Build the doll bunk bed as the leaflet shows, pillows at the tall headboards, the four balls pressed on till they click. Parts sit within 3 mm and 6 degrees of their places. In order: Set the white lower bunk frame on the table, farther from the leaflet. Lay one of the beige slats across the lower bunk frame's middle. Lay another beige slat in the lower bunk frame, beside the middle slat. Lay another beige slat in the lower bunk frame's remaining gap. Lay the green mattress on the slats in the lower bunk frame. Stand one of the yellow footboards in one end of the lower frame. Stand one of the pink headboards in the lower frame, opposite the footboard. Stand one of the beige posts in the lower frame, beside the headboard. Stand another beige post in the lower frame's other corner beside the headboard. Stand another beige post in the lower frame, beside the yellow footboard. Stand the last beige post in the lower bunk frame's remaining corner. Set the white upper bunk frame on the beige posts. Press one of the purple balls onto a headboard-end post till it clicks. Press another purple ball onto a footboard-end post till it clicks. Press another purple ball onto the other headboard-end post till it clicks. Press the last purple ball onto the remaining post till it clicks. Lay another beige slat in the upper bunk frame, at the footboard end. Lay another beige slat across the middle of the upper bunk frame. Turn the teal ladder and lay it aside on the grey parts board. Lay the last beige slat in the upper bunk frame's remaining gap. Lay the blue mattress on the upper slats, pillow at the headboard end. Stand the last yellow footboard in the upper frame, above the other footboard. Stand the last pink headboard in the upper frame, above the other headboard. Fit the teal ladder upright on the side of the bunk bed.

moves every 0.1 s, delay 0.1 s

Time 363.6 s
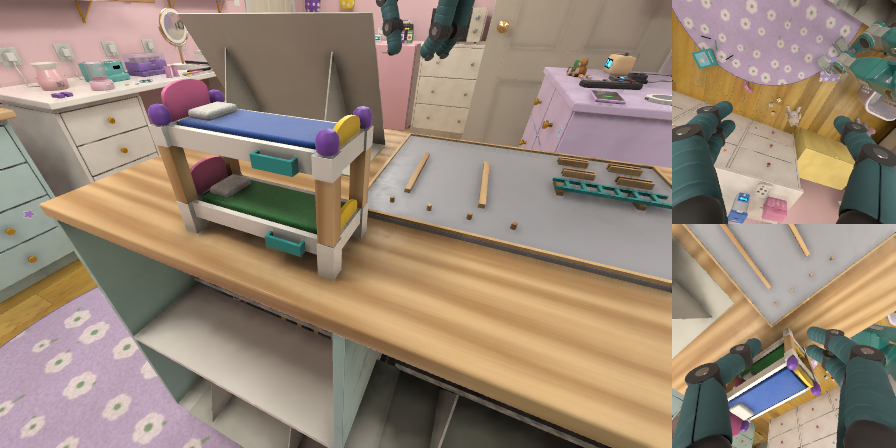C536 R528506351504600498549497413050t500466646i512533647m488533647e595445325 L398490192500600500600500493113t500566645i512436647m488436647e417439121 E454535

R560500501500515500500
R560501501500515500500
R559502500500515500500e529489462
R560502500500515500500e526492462
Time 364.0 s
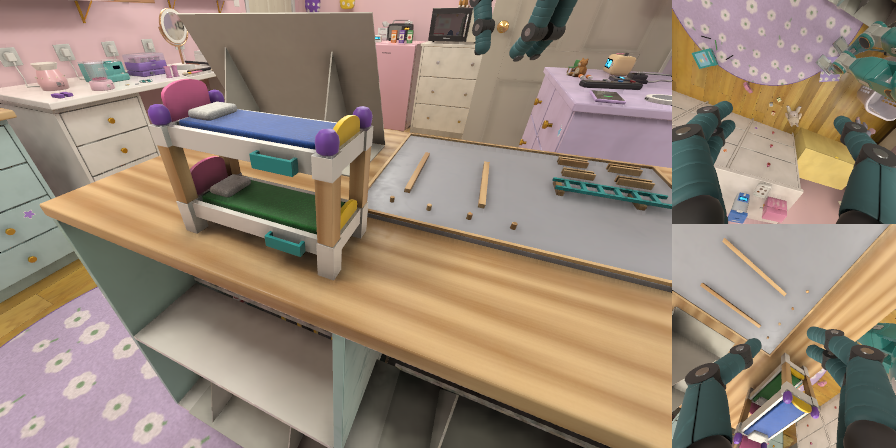C536 R551506351503600498531497405050t500466646i512533647m488533647e612438308 L398490192500600500600500493113t500566645i512436647m488436647e417439121 E454535

R560503501500515500500
R560505501500515499500
R559509501501515499500
R559512501501515500500
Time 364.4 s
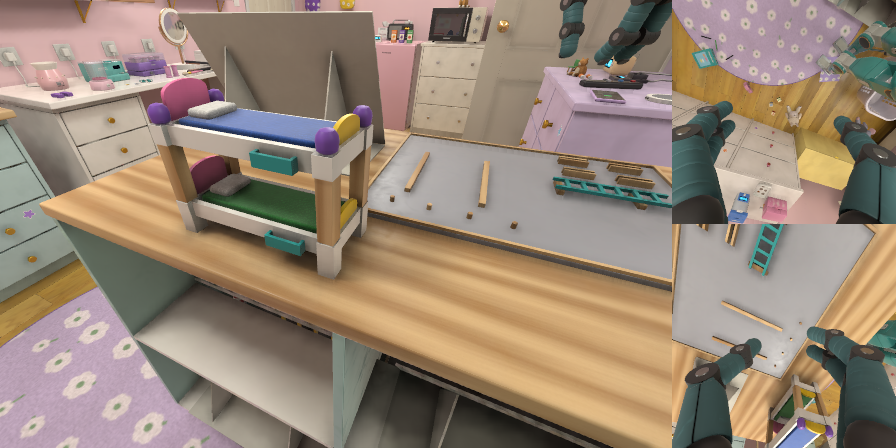C536 R577507351502600498509498400050t500466646i512533647m488533647e622434293 L398489192500600500600500493113t500566645i512436647m488436647e417438121 E454535

R558515502501514500500e508499481
R558519502500514500500e507502487
R554525501500514499500e504503493
R552532501501514499500
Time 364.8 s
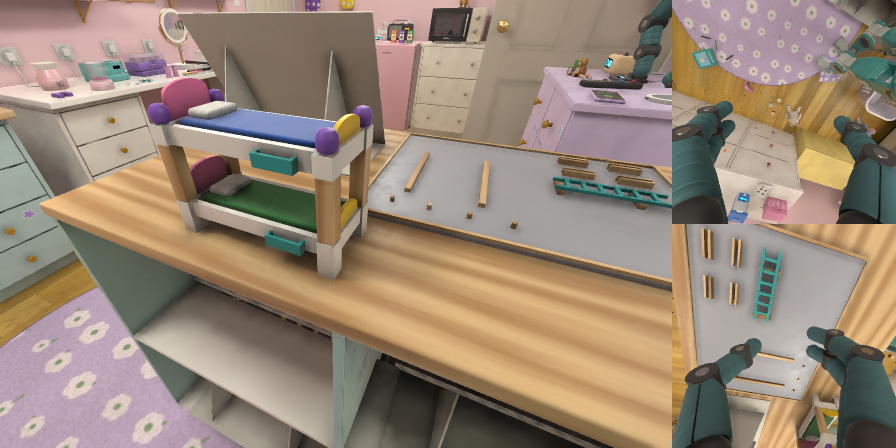C536 R605514351502600498484498401050t500466646i512533647m488533647e625433284 L398489192500600500600500493113t500566645i512436647m488436647e417438121 E454535

R544540501501512499500
R537546501501510499500
R528551501500509499500
R520553501500507500500e495516525
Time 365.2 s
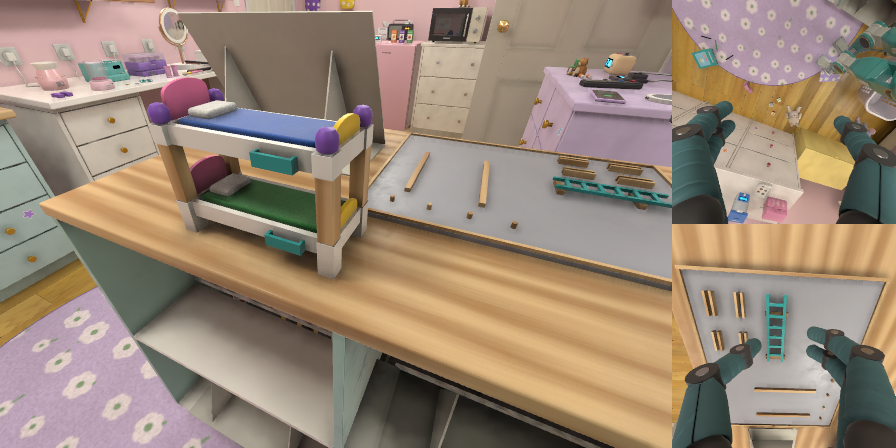C536 R624528351502600498468499405050t500466646i512533647m488533647e625435287 L398489192500600500600500493113t500566645i512436647m488436647e417438121 E454535

R511545501501505500500e495515522
R504534501501503499500e492509520
R501519499e493503513
hold
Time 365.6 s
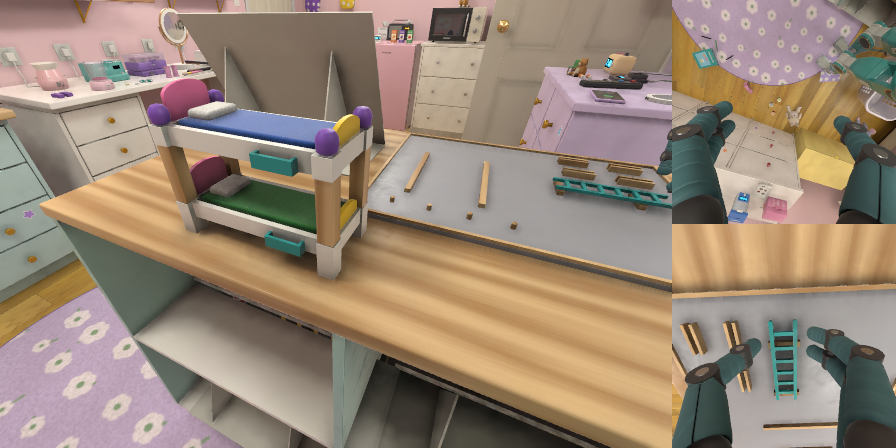C536 R631548351502600498459499409050t500466646i512533647m488533647e622442297 L398489192500600500600500493113t500566645i512436647m488436647e417438121 E454535

hold
hold
R501507501
R501513501e492502514
